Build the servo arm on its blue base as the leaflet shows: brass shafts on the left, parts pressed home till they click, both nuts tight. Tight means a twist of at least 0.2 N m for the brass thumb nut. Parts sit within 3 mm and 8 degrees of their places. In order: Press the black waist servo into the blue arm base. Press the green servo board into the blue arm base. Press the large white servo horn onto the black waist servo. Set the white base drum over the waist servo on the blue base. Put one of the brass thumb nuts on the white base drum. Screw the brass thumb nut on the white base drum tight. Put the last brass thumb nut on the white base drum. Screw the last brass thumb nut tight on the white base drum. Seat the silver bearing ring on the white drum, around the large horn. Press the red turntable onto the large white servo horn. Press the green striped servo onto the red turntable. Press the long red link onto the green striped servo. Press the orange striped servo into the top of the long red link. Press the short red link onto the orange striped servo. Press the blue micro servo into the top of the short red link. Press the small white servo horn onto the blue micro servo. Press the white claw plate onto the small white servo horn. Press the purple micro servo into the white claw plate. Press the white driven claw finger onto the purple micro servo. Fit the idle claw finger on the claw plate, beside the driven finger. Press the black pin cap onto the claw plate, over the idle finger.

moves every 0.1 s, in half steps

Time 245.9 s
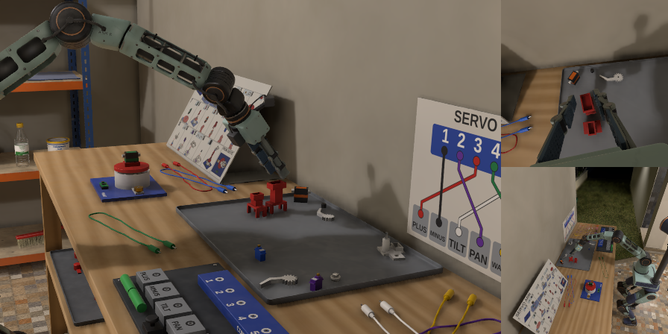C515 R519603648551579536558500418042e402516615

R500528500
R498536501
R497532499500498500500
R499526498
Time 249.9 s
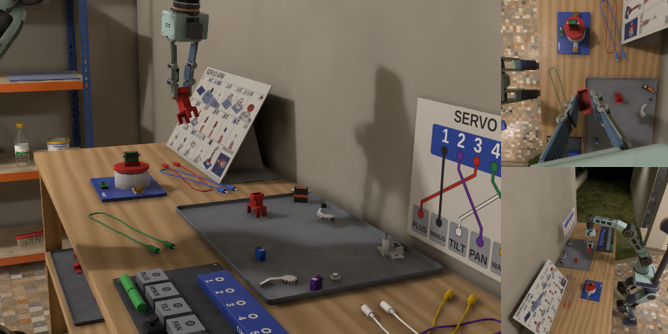C515 R458552640490599511573499569026e382495609

R464506514503430505500
R464508514504430507500
R465506513503432508500
R468508513503432508500
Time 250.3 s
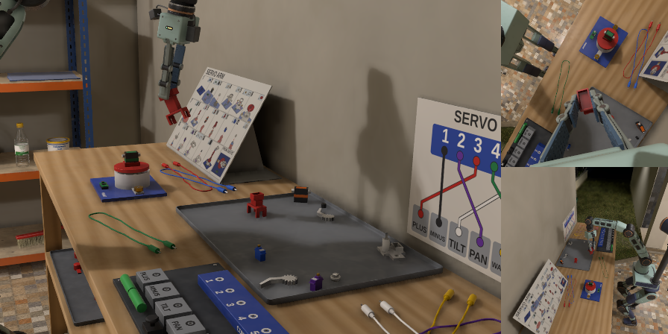C515 R451554643481598506529500596026e381496610

R469508518502430511500
R469508518502432511500
R470508517499432510500
R470510517498432511500
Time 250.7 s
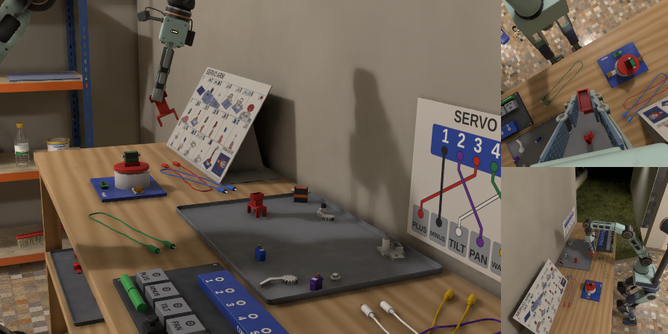C515 R444555646474596494477500597026e383498613

R472510520498432511500
R475510521495432510500
R474510519495432510500
R475512521494432509500
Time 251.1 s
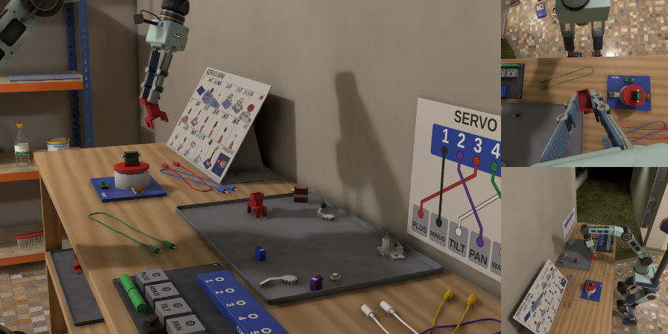C515 R438558651475594477432500573026e383500618

R475512521491432508500
R476512522490432506500
R477512524490432506500
R479512523490432504500
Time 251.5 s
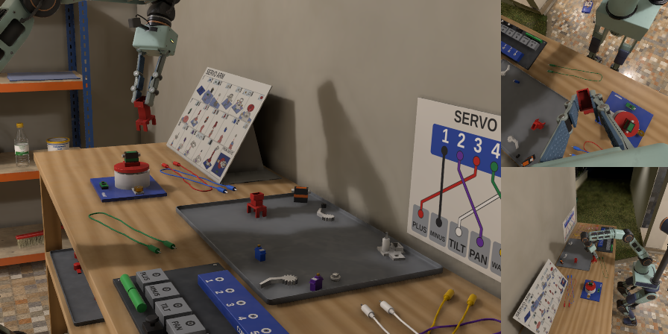C515 R433561656487590459405500530026e379500624

R480512525489432502500
R480510525491434501500
R481512526491432501500
R481514526490432499500
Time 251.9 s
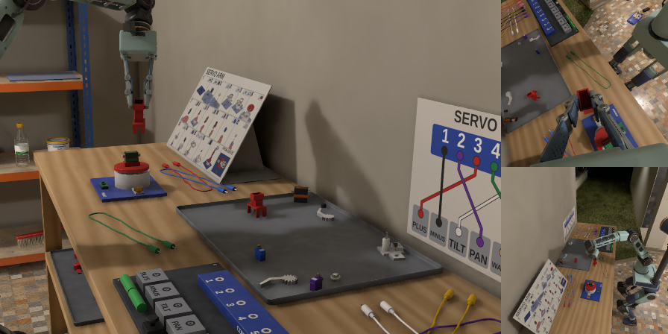C515 R429563661510587451402500479026e371497625

R481514529491432496500
R483514532493430497500
R483514532495430496500
R484516534495430496500
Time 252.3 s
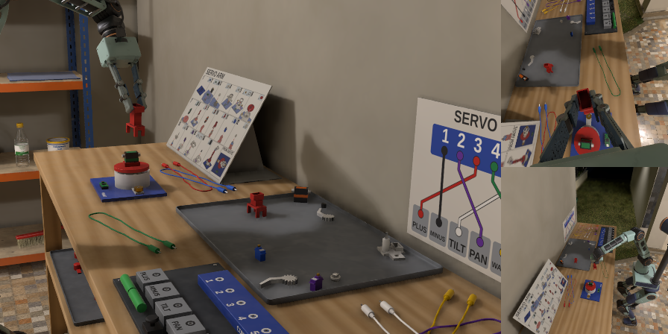C515 R425567668537583459426500433026e362491621

R484516534497432495500
R483518537497432495500
R483518540498432497500
R484518541501432497500
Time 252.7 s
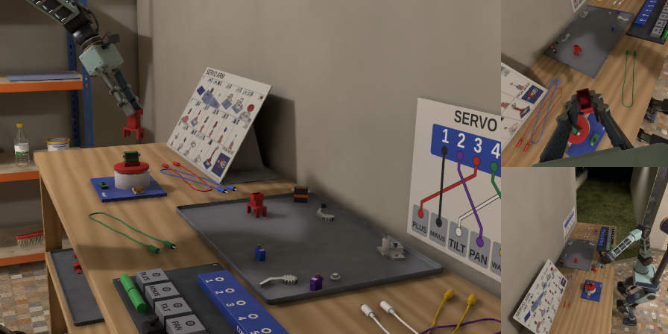C515 R422571676556580481468499405026e354486614

R484520541501430497500
R481522545501430497500
R482524550502432499500
R484526553503438501500
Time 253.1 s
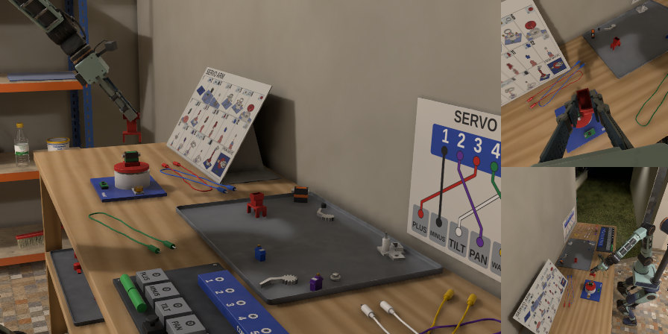C515 R418576687560579512520500402026e348482605

R487524554501448502500
R489526550500470500500
R491526541
R495522525
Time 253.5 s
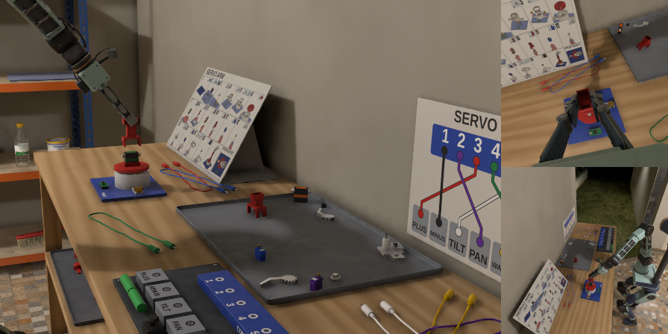C515 R416581696557579523538500407026e350483607

R498516508501500502500
R500508500
hold
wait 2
R500502500
